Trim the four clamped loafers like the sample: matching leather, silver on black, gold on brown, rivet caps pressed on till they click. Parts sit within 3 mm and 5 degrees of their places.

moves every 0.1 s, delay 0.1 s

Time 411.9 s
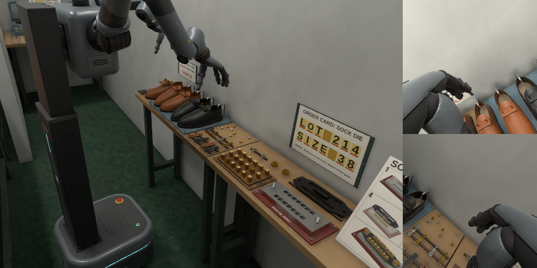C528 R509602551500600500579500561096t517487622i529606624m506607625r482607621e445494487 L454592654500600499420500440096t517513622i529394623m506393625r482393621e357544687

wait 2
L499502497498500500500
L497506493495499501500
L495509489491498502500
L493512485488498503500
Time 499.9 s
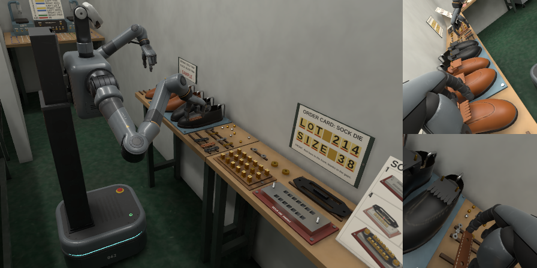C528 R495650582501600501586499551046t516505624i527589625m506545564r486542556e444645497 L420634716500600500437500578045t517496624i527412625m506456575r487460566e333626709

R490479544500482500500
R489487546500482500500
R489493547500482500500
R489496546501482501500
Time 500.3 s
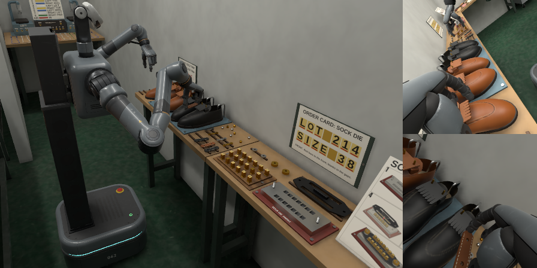C528 R490642599501600500572499569046t516505624i527589625m506545564r486542556e455642506 L420635716500600500437500578045t517496624i527412625m506456575r487460566e333626709

R489497545501481501500
R489498545501481500500
R489498545501482500500
R490498544501482500500
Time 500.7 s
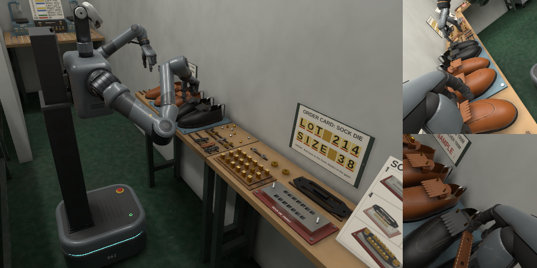C528 R485641621501600500547499588046t516505624i527589625m506545564r486542556e466640524 L420635716500600500437500578045t517496624i527412625m506456575r487460566e333626709

R490498544501482500500
R490498545501482500500
R489498545501482500500
R489498546501482501500
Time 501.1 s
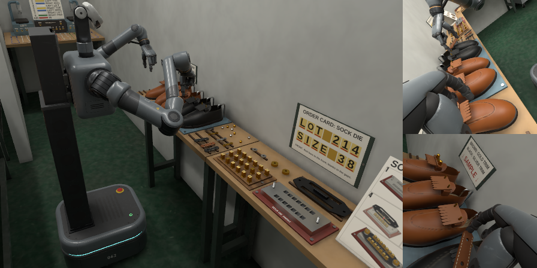C528 R480639638501600500525499597046t516505624i527589625m506545564r486542556e470637536 L420635716500600500437500578045t517496624i527412625m506456575r487460566e333626709

R489498547501482501500t504517500i498483499
R489498548501482500500
R489498550501482500500
R489497550501482500500
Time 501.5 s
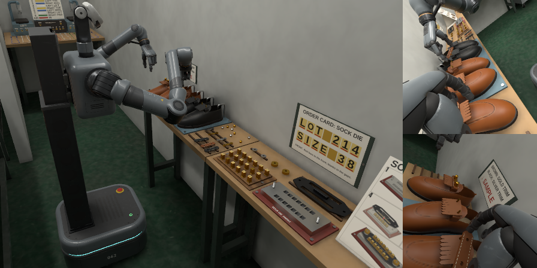C528 R474638660501600500494500600046t518504624i527588625m506545564r486542556e472631560 L420635716500600500437500578045t517496624i527412625m506456575r487460566e333626709

R489497549502484500500
R489499546502486500500
R491502539501488500500
R494506530501491500500
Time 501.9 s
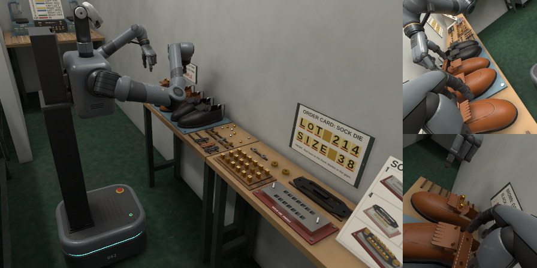C528 R469637681500600501470499595046t518504624i527588625m506545564r486542556e468623578 L420635716500600500437500578045t517496624i527412625m506456575r487460566e333626709

R497511517501494500500
R499513506501496500500t501518499
R501508500
hold
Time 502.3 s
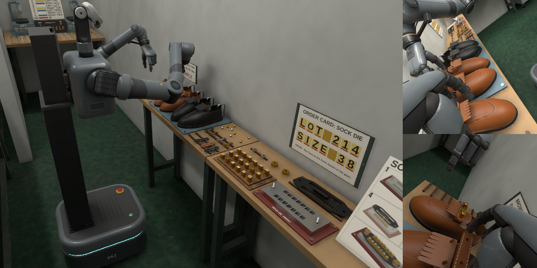C528 R467642687500600501461499592046t517504624i527588625m506545564r486542556e466623582 L420635716500600500437500578045t517496624i527412625m506456575r487460566e333626709

R500500500
hold
R498501500
R493502498
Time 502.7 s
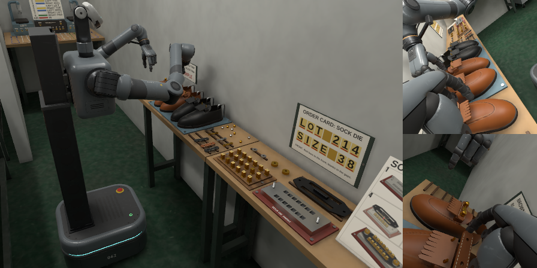C528 R467642687500600502462499592046t517504623i527589625m506545564r486542556e466623582 L420635716500600500437500578045t517496624i527412625m506456575r487460566e333626709

R489505498
R491508498501499499500
R495508499
R498505499
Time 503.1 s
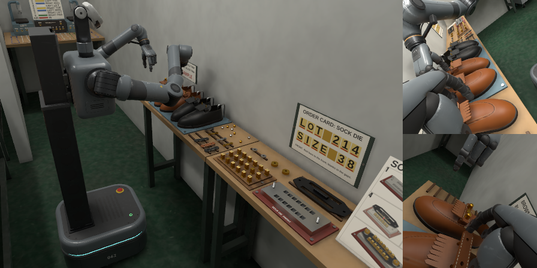C528 R464644686501600503461498592046t517505623i527589625m506545564r486542556e466626580 L420635716500600500437500578045t517496624i527412625m506456575r487460566e333626709

hold
R500500500
hold
R500500500
R500502500
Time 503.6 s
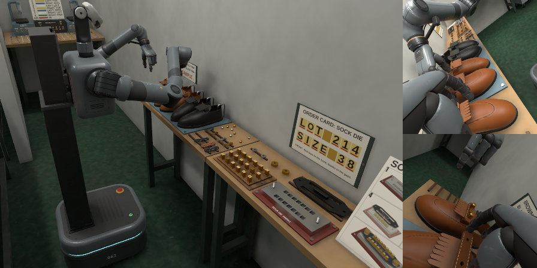C528 R464645686501600503461498592046t517505623i527589625m506545564r486542556e466626580 L420635716500600500437500578045t517496624i527412625m506456575r487460566e333626709

R500504500
R500504500499500500500
R500504500
R500505500500500500500
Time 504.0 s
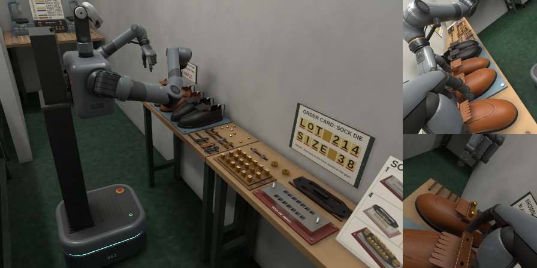C528 R464647686501600502461499592046t517505623i527589625m506545564r486542556e466627580 L420635716500600500437500578045t517496624i527412625m506456575r487460566e333626709

R500505499
R500505499
R500505500
R500505500
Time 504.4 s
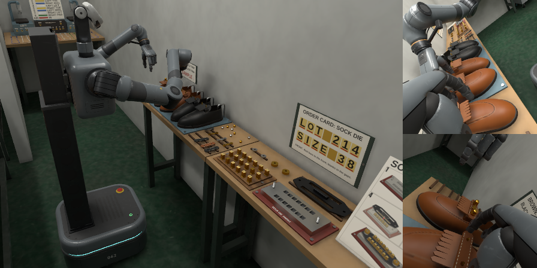C528 R464649686501600502461499592046t517505623i527589625m506545564r486542556e465628580 L420635716500600500437500578045t517496624i527412625m506456575r487460566e333626709

R500504500
hold
R500501500
hold
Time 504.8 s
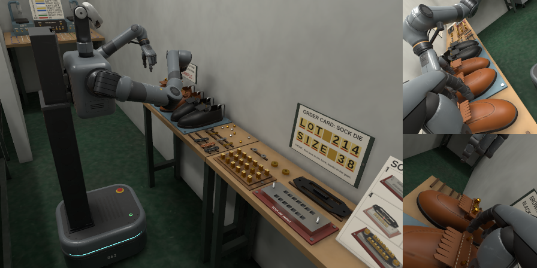C528 R464650686501600502461499592046t517505623i527589625m506545564r486542556e465628579 L420635716500600500437500578045t517496624i527412625m506456575r487460566e333626709

hold
Rt502511500i499489500
Rt501503500i500497500
Rt500499500i500501500
Rt500499500i500501500
Rt500498500i500502500
Rt500498500i500502500
Rt500493500i501506500m500499503r500499502
Rt500494500m500499506r500499505
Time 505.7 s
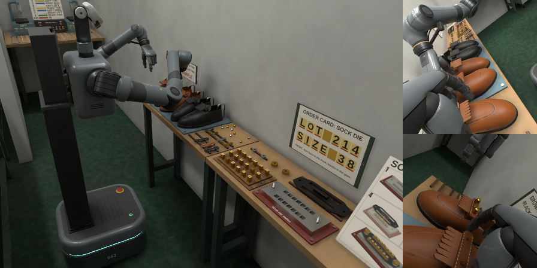C528 R464651686501600502461499592053t517500623i528593625m506545564r487542557e465628579 L420635716500600500437500578045t517496624i527412625m506456575r487460566e333626709

Rt500496500i500503500m500498507r500499505
Rm500500507r500499506
Rm500500505r500499505
Rr500499504
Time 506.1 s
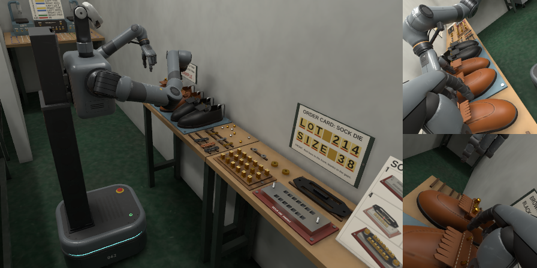C528 R464651686501600502461499592058t516496623i528596625m506544573r487540564e465628579 L420635716500600500437500578045t517496624i527412625m506456575r487460566e333626709

Rm500500502
Rr500500501
R500497499
R500490499r500500501
R500482498500501500500
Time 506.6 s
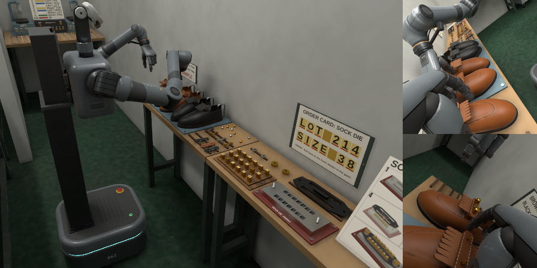C528 R464650686501600502461499592058t516496623i528596625m506544575r487540566e465628580 L420635716500600500437500578045t517496624i527412625m506456575r487460566e333626709

R502476492500503500500
R505475482500506500500
R509484468500510500500
R513495455500514501500
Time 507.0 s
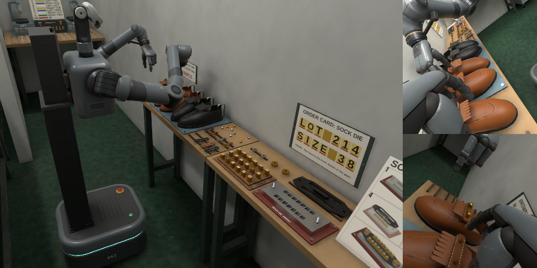C528 R465641683501600502465498594058t516496623i528596625m506544575r487540567e467626577 L420635716500600500437500578045t517496624i527412625m506456575r487460566e333626709

R515500449500516501500
R515501448499516500500
R514501449499517500500
R514502450499518501500
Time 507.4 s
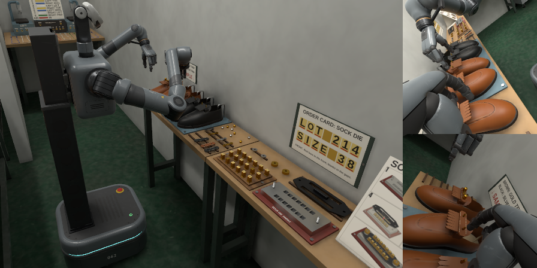C528 R472640659502600502490498600058t516496623i528596625m506544575r487540567e471634553 L420635716500600500437500578045t517496624i527412625m506456575r487460566e333626709

R514502451499518501500
R514501452499518501500
R514501453499518500500
R514502453499518500500
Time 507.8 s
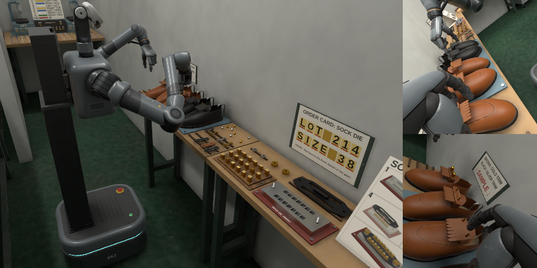C528 R479640638501600502518498598058t516496623i528596625m506544575r487540567e469638534 L420635716500600500437500578045t517496624i527412625m506456575r487460566e333626709

R514502454499518501500
R513501455499519501500
R513501455499519500500
R514501454499518500500
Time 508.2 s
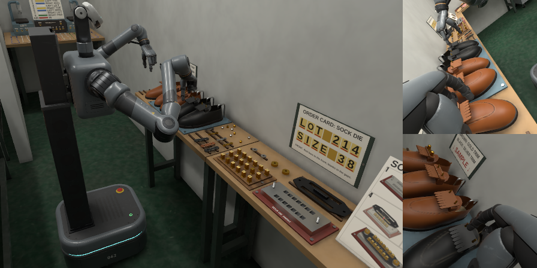C528 R485641619501600501544498590058t516496623i528596625m506544575r487540567e463640517 L420635716500600500437500578045t517496624i527412625m506456575r487460566e333626709

R514501454500518500500
R514501454500518500500
R514502453499518501500e477504473
R514502453499518501500
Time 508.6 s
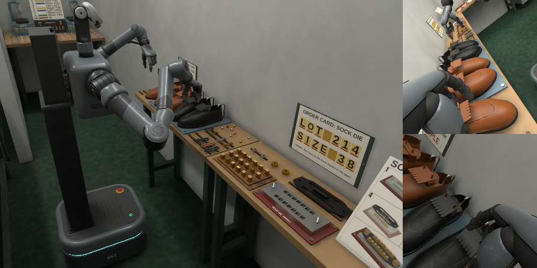C528 R491641599502600502566498575058t516496623i528596625m506544575r487540567e453641503 L420635716500600500437500578045t517496624i527412625m506456575r487460566e333626709

R514503452499519500500
R515507451499519500500
R515515452500518500500
R514523456500517500500
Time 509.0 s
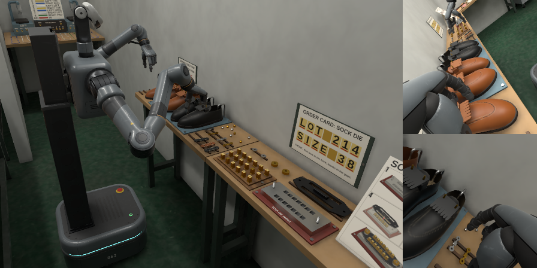C528 R497643578501600501584498554058t516496623i528596625m506544575r487540567e441643493 L420635716500600500437500578045t517496624i527412625m506456575r487460566e333626709

R510533466499516501500
R507539476499515501500
R504538487499512500500
R502533495500509499500
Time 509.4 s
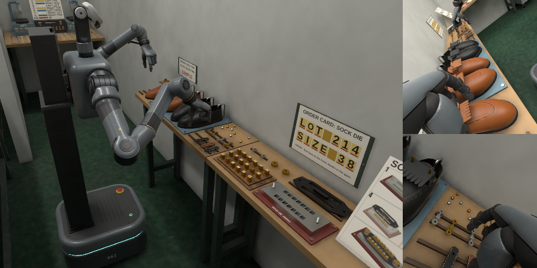C528 R501657565501600501594499533058t516496623i528596625m506544575r487540567e429648489 L420635716500600500437500578045t517496624i527412625m506456575r487460566e333626709

R501525499500506499500
R500517499500504500500
R500508500
hold
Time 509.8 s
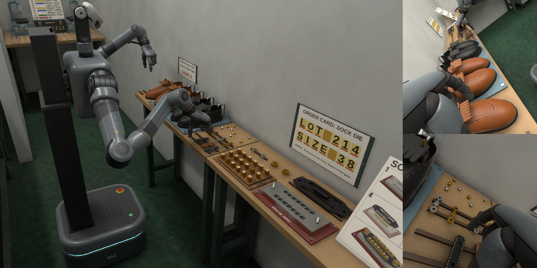C528 R502666565501600501597499525058t516496623i528596625m506544575r487540567e426649490 L420635716500600500437500578045t517496624i527412625m506456575r487460566e333626709

hold
R502504500
R504509501
R504512502
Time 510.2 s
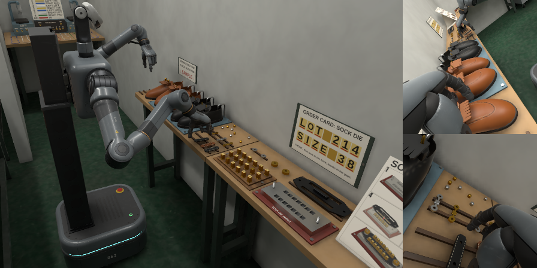C528 R502668565501600501597499525058t516496623i528596625m506544575r487540567e426650490 L420635716500600500437500578045t517496624i527412625m506456575r487460566e333626709

R503512501500501500500
R501510500
R500507500500500500500
R500504500
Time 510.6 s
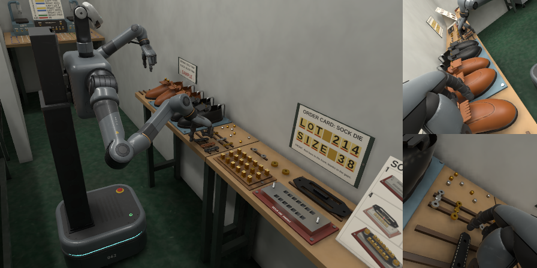C528 R503672565501600501597499524058t516496623i528596625m506544575r487540567e425651490 L420635716500600500437500578045t517496624i527412625m506456575r487460566e333626709

hold
R500500500
hold
Rt501504500i500497500
Rt500506500i499495500
Rt500506500
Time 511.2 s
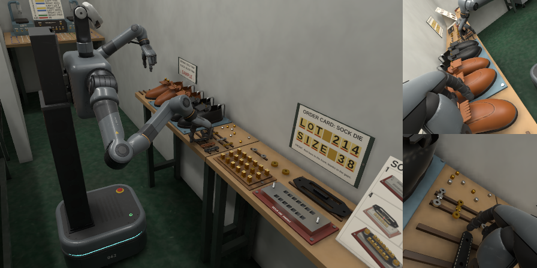C528 R503673565501600501597499525055t517498623i528595625m506544575r487540567e425651490 L420635716500600500437500578045t517496624i527412625m506456575r487460566e333626709

Rt500506500i500495500
Rt500506500i500495500
Rt500506500i500495500
Rt500506501i500495501m500500499r500500499
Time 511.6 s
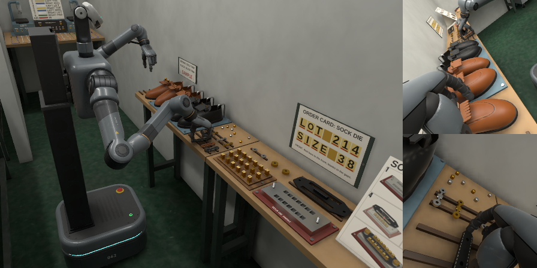C528 R503673565501600501597499525047t517503623i528590625m506544575r487540567e425651490 L420635716500600500437500578045t517496624i527412625m506456575r487460566e333626709

Rt501512501i499489501m500500497r500500497
Rt501517500i499483500
Rm500500497r500500497
Rm500500497r500500497
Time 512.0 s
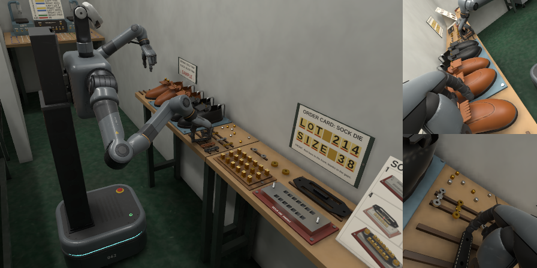C528 R503673565501600501597499525045t515505624i527589625m506544572r487540564e425651490 L420635716500600500437500578045t517496624i527412625m506456575r487460566e333626709

Rt503516500m500500497r500500497
Rm500500497r500500497
R500499500
R500491500m500500497r500500497
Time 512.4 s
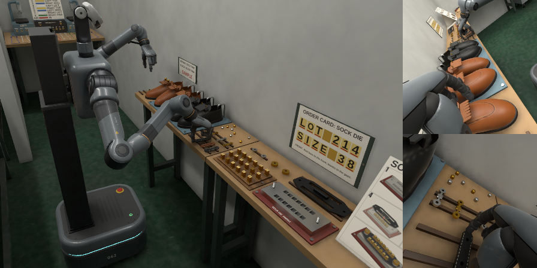C528 R503673565501600501597499525045t516505624i527589625m506544568r487540560e425651490 L420635716500600500437500578045t517496624i527412625m506456575r487460566e333626709

R500482500500499500500
R499472502500494500500m500500497r500501498
R498465505500488500500
R495464511500484500500t501515498i499486498m500501498r500501499
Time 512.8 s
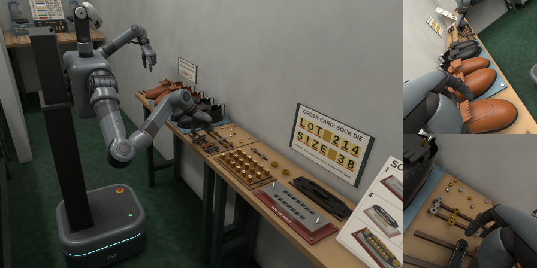C528 R503662566501600501594499533025t518518624i526575625m506544565r487541558e429648490 L420635716500600500437500578045t517496624i527412625m506456575r487460566e333626709

R492466516500482500500t500515497i499487497m500501498r500501499
R491472520500482500500t499495500i500499500m500500510r500499509
R493484515500488501500t499496501i500499501m500499511
Rt499499502i500500502
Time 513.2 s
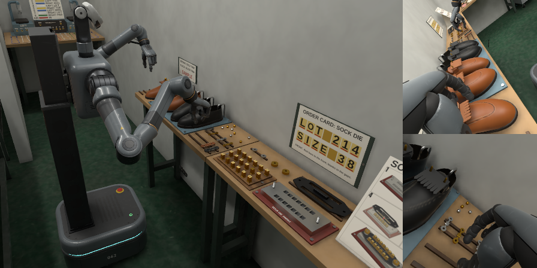C528 R499651573501600501584499554018t517522623i526569624m506543572r487540564e436645491 L420635716500600500437500578045t517496624i527412625m506456575r487460566e333626709

Rt500504500
R500500500500500500500t500506500i500496500
Rt500506500i500494500
hold
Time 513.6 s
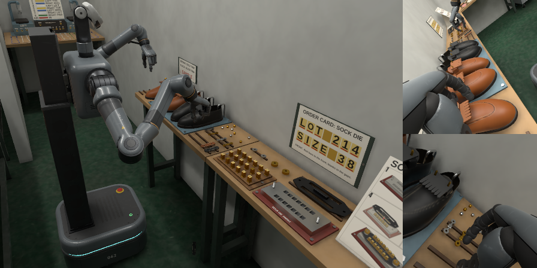C528 R499651573501600500584499555010t517527624i525564625m506544575r487540566e436645492 L420635716500600500437500578045t517496624i527412625m506456575r487460566e333626709

Rt500504500i500495500
Rt500505500i500494500
Rt500505500i500494500
Rt500505500i500494500
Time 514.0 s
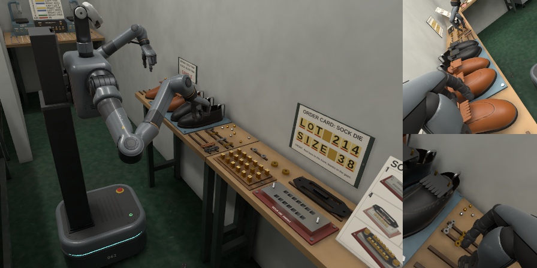C528 R499651573501600500584499555002t517532624i525558625m506544575r487540566e436645492 L420635716500600500437500578045t517496624i527412625m506456575r487460566e333626709

Rt500505500i500494500
Rt500505500i500495500
Rt500505500i500496499
Rt499501500i500502500
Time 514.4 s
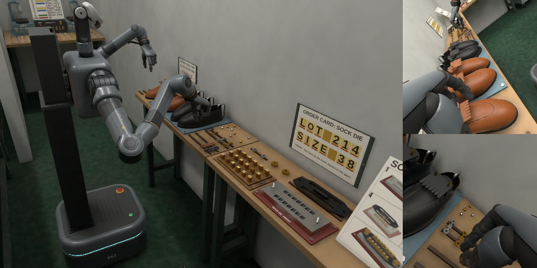C528 R499651573501600500584499555000t517538624i524552625m506544575r487540566e436645492 L420635716500600500437500578045t517496624i527412625m506456575r487460566e333626709

Rt499486502i502518503
Rt499471502i503532503
Rt501461500i504542499
Rt501463497i503536496
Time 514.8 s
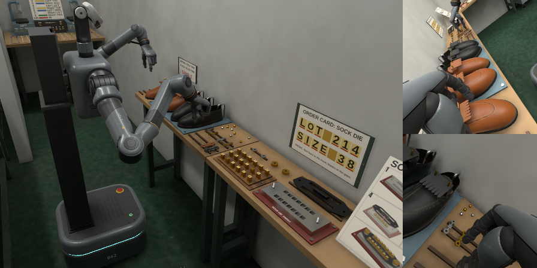C528 R499651573501600500584499555033t516513626i527582628m506544575r487540566e436645492 L420635716500600500437500578045t517496624i527412625m506456575r487460566e333626709

Rt501474496i503523496
hold
Rt500494498
Rt500501500i500499500
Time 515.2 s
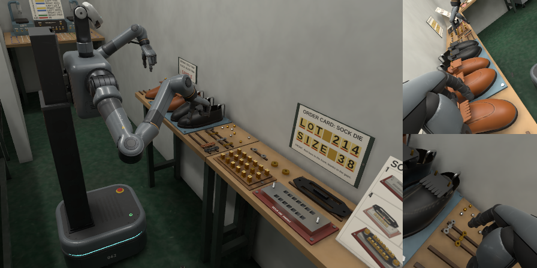C528 R499651573501600500584499555069t517489622i529604624m506544575r487540566e436645492 L420635716500600500437500578045t517496624i527412625m506456575r487460566e333626709

R501500495t500511502i500494501 L495501499
R504499487t500516500i499489500 L487503499
R507499478t500515496i499491499 L477506498
R510498470t500512491 L469508496e470501489
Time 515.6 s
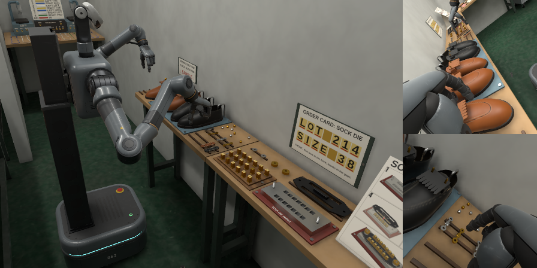C528 R501651568501600501584499555048t517503622i528591626m506544575r487540566e433645490 L415636716501600500437500578045t517496624i527412625m506456575r487460566e329628707

R512499461t500512485i500494492 L462510495e464501485
R512499454t500511488i500489485 L455512495e459503479
R510499449t500510493i500489486 L451514495e457504474
R506499447500501500500t500503498i499490491 L449514495e457501471
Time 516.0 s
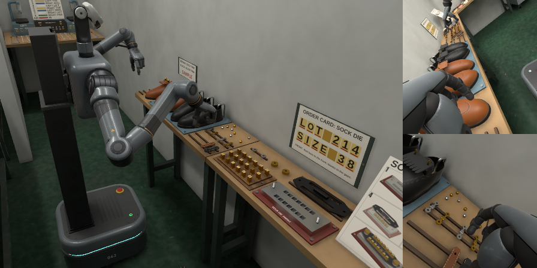C528 R506650549501600501584499555027t517517608i527579612m506544575r487540566e425646487 L396641713501600500437501577045t517496624i527412625m506456575r487460566e312629698

R499500446500503500500t500505499i500496497 L449514495e459497469
R492500446499506500500t500503500i500497499 L450514495500500501500e459489467
R485502448499508500500t499500500 L456512495e466490469
R478503451499508500500t500501500i500497499m500500499r500500499 L463510496e478500474
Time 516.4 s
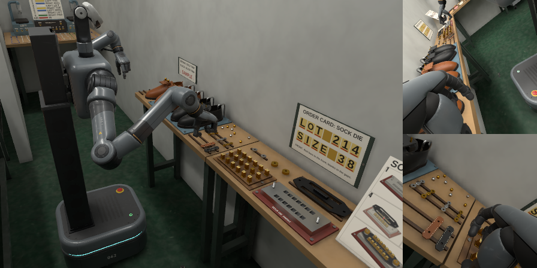C528 R504651526501600501588499548021t517521608i526574609m506544575r487540566e412649485 L375647711501600500437501577045t517496624i527412625m506456575r487460566e295627683

R475509455499509501500t500499500i500497500m500501500r500500501 L471508498e487505480
R474517458500509501500t500501500i500498500m500500499r500501500 L479506498
R475529465500510501500t501505499i500495499m500500498r500500498 L488504499
R479540474499510500500t500501500i500499500m500500501r500500499 L495502500
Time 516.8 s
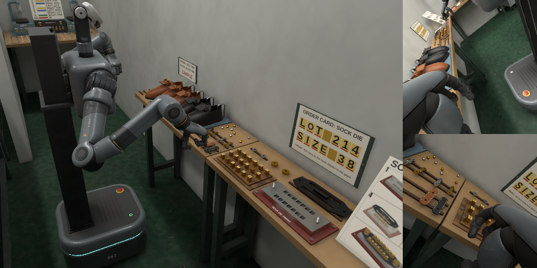C528 R494656509501600501593499538020t517521608i526571609m506544574r487541566e399652486 L366649710501600500437501577045t517496624i527412625m506456575r487460566e291629677

R485548485499510500500t500504499i499496499m500500499r500500499
R490552494500510501500t499498500i500502501m500500502r500500502
R492554500500510501500m500500501
R493555504499510500500t500498501
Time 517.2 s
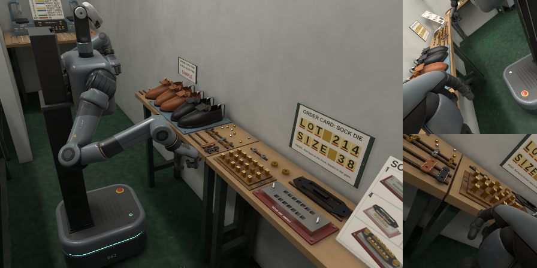C528 R488680503500600501598500521017t517523607i526570609m506544575r487540567e380658496 L365650710501600500437501577045t517496624i527412625m506456575r487460566e290629676

R494555507499510500500
R494553510500510500500 L500500500
R494553512500510500500
R493553514500509500500e488506520
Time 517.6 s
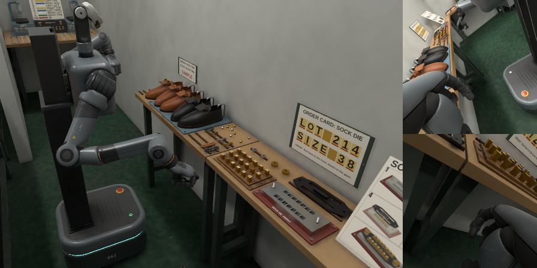C528 R485703507500600500600500506018t517522608i526571609m506544575r487540567e373664509 L365650710501600500437501577045t517496624i527412625m506456575r487460566e290629676

R492552515500509500500e489498506
R492552516499508500500e492496500
R492550518499506499500e496499502
R492548520500505499500e499502505
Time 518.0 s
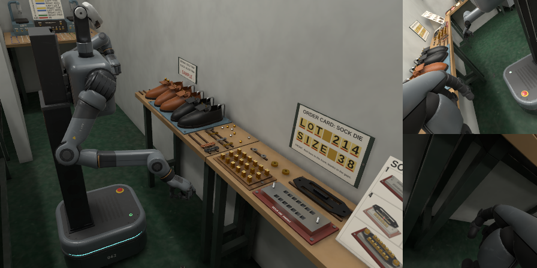C528 R482726514500600500600500495019t517522608i526571609m506544575r487540567e370663510 L365650710501600500437501577045t517496624i527412625m506456575r487460566e290629676

R492542518e502502502
R493535515e504502501
R495528510e503504505
R497520508e503504505
